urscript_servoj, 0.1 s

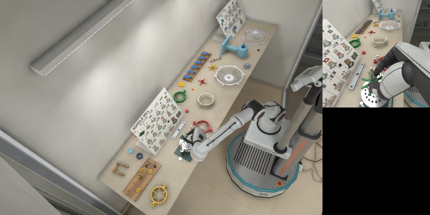R joints -64 39 60 -94 135 120, 510 451 167, 61 -5 -79, -11 -99 -2, 11, tips 22 42 177, 22 86 178, 9 63 92, -14 60 82, -31 58 74. Torso joints 408. Base. Camera 104 1074 1527, 41 -44 -80, -85 -50 -16
servoj([-1.1172, 0.6744, 1.0507, -1.6433, 2.3649, 2.0891])
rq_move(235)
set_thumb([0.022, 0.042, 0.177])
set_index([0.022, 0.086, 0.178])
set_middle([0.009, 0.063, 0.092])
set_ring([-0.014, 0.060, 0.082])
set_little([-0.031, 0.058, 0.074])
set_torso([0.408])
set_base([0.000, 0.000, 0.0000])

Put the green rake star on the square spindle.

servoj([-1.1147, 0.6800, 1.0577, -1.6236, 2.3488, 2.1033])
rq_move(255)
set_thumb([0.023, 0.050, 0.174])
set_index([0.023, 0.079, 0.176])
set_middle([0.009, 0.063, 0.090])
set_ring([-0.014, 0.060, 0.080])
set_little([-0.031, 0.059, 0.073])
